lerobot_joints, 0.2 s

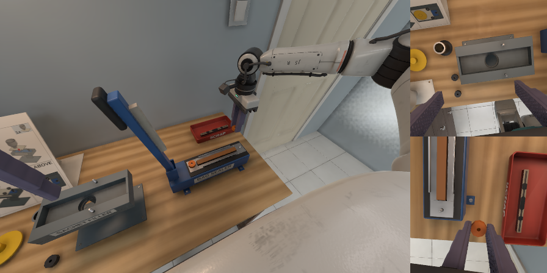R joints 111 55 -118 95 -79 78 -49, 483 -327 118, 1 0 -100, 100 -7 1, 27. L joints 117 61 -88 122 115 -104 65, 340 250 272, 0 0 -100, 0 -100 0, 128. Torso joints 329. Base. Head -24 47. Camera 143 -32 518, 62 -28 -73, -41 -91 0
{"right_j1.pos": 110.6, "right_j2.pos": 55.1, "right_j3.pos": -117.8, "right_j4.pos": 95.4, "right_j5.pos": -79.5, "right_j6.pos": 78.3, "right_j7.pos": -49.3, "right_grip.pos": 21, "left_j1.pos": 116.5, "left_j2.pos": 61.1, "left_j3.pos": -87.9, "left_j4.pos": 122.3, "left_j5.pos": 115.0, "left_j6.pos": -104.1, "left_j7.pos": 64.5, "left_grip.pos": 100, "t1.pos": 329.3, "forward.pos": 0.0, "left.pos": 0.0, "turn_left.pos": 0.0, "pan.pos": -23.9, "tilt.pos": 47.1}

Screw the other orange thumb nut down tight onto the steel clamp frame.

{"right_j1.pos": 110.1, "right_j2.pos": 57.2, "right_j3.pos": -115.7, "right_j4.pos": 98.7, "right_j5.pos": -80.4, "right_j6.pos": 79.9, "right_j7.pos": -71.0, "right_grip.pos": 0, "left_j1.pos": 116.5, "left_j2.pos": 61.1, "left_j3.pos": -87.9, "left_j4.pos": 122.2, "left_j5.pos": 114.9, "left_j6.pos": -104.1, "left_j7.pos": 64.5, "left_grip.pos": 100, "t1.pos": 329.3, "forward.pos": 0.0, "left.pos": 0.1, "turn_left.pos": 0.0, "pan.pos": -24.1, "tilt.pos": 47.0}
